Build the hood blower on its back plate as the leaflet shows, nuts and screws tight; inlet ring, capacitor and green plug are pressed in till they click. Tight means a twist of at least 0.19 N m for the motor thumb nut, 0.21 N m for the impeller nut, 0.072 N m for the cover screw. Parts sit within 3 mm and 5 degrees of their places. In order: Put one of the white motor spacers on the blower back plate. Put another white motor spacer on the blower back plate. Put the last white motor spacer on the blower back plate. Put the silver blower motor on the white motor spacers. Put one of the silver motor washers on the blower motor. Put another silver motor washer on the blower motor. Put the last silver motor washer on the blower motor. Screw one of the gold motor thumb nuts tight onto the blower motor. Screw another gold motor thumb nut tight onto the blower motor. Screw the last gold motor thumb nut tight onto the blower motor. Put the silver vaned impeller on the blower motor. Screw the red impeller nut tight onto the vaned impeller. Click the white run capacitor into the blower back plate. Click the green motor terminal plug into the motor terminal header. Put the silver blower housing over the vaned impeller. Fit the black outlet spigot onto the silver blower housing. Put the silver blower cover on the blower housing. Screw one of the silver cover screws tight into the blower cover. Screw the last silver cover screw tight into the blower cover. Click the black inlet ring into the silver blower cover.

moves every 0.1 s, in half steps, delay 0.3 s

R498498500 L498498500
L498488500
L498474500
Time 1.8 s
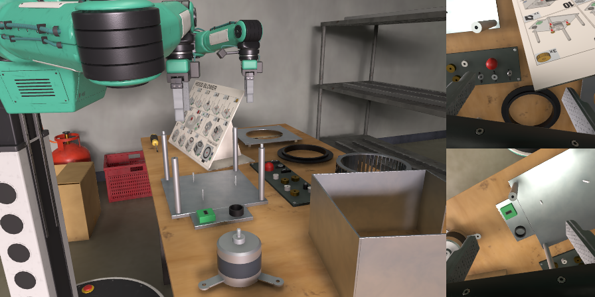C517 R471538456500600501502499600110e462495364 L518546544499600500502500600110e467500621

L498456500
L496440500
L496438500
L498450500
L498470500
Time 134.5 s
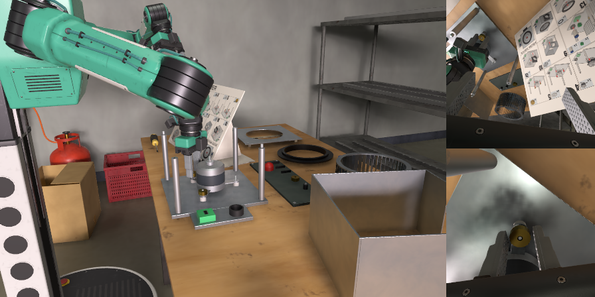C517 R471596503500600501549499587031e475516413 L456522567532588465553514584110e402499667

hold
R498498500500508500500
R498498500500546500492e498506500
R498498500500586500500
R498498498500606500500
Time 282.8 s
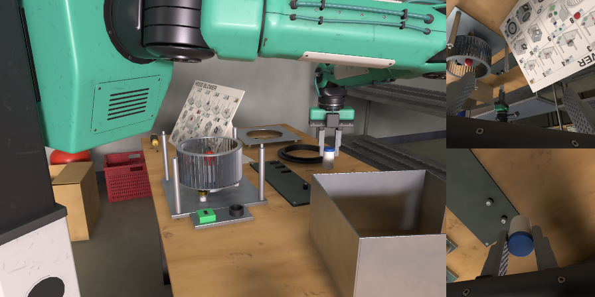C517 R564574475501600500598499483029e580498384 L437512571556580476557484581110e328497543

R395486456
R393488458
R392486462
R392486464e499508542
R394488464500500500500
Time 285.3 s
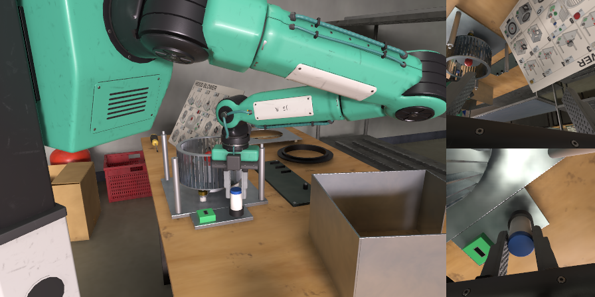C517 R501591449499600500598501482029e575516395 L437512571556580476557484581110e328497543

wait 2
R500504498
R500510498
R500512498
R500512498
R500516498
R500522498e498506504
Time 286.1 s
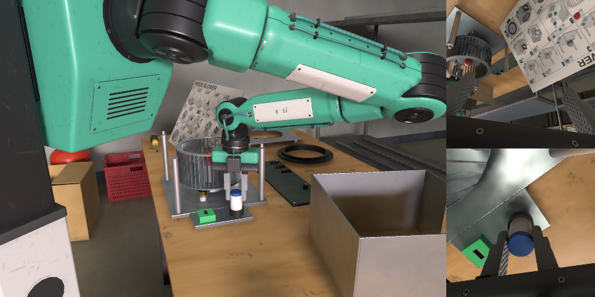C517 R501592450499600500598501482029e575517395 L437512571556580476557484581110e328497543

hold
hold
R500514498
R500506498
R500498498
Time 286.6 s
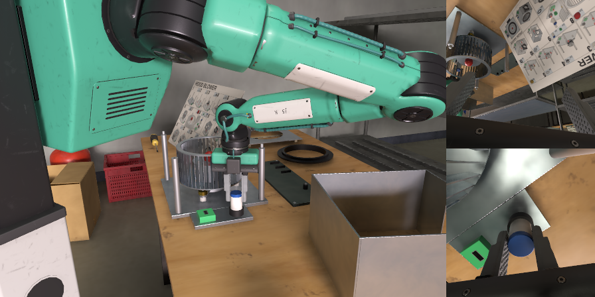C517 R501593450499600500598501482029e575517396 L437512571556580476557484581110e329497543

R500490498
hold
hold
R498490498500500500522
hold
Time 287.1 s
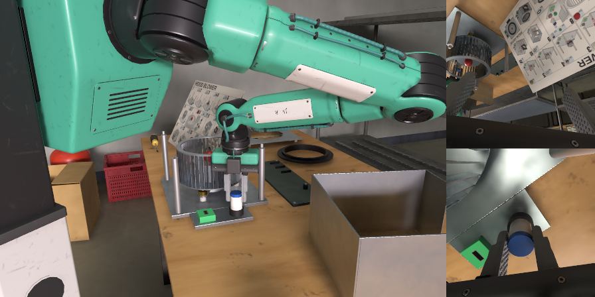C517 R501593450499600500598501482029e575517396 L437512571556580476557484581110e329497543

hold
hold
hold
hold
hold
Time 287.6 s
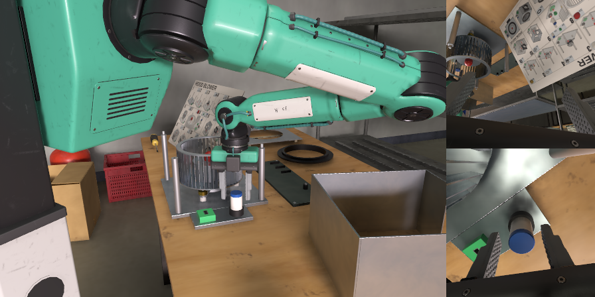C517 R501591450499600500598501482051e575517396 L437512571556580476557484581110e328497543

hold
hold
hold
R502500496
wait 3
R500482498500500500492
R500464498
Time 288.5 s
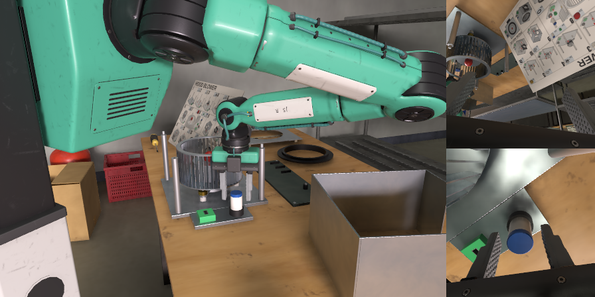C517 R501592449499600500598501482051e575517396 L437512571556580476557484581110e328497543

R506440494500504500500
R517426489500508502500e516452477
R542430477500518502500
R565442464498530504500
R579454455496536504500
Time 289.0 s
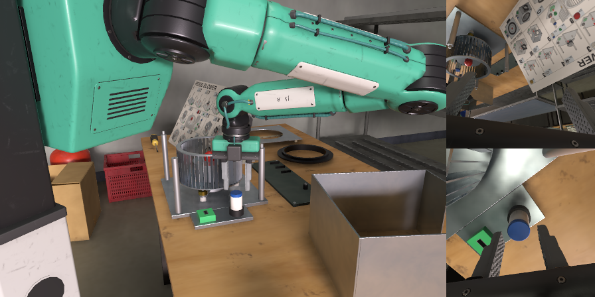C517 R502583449499600500598501481043e576513395 L437512571556580476557484581110e328497543

R583458454496538504500
R581460456496538504500
R581462458496538504500
R581462458494538504500
R581462456494538504500
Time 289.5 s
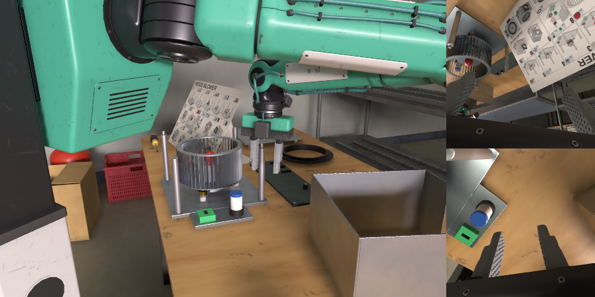C517 R520569440495600498589503454043e579500370 L437512571556580476557484581110e328497543

R581460456496538502500
R581460456496536502500
R581462458496536504500
R581462458496538504500
R581460458496538502500
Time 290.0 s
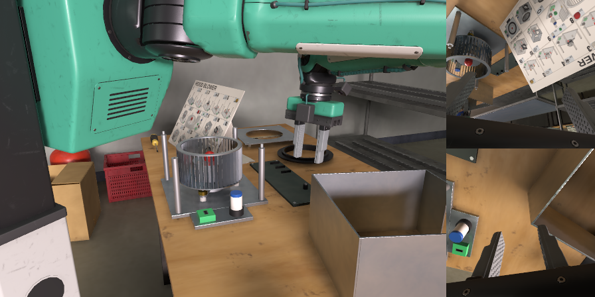C517 R542559429491600496567503426043e572491343 L437512571556580476557484581110e329497543

R579460457496538502500
R579462457496538504500
R581462458496538504500
R581460458498536504500
R579460459500536504500
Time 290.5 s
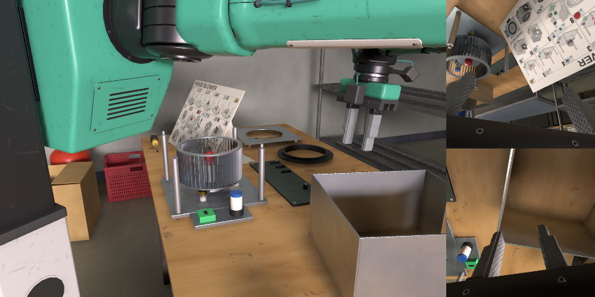C517 R564549418486599497538502408043e563487328 L437512571556580476557484581110e329497543

R579460459500538504500e493502487
R581460460500538504500e497504492
R579462459502536504500e500502498
R581462460502536504500e500500498
R581462460502538504500e506500506
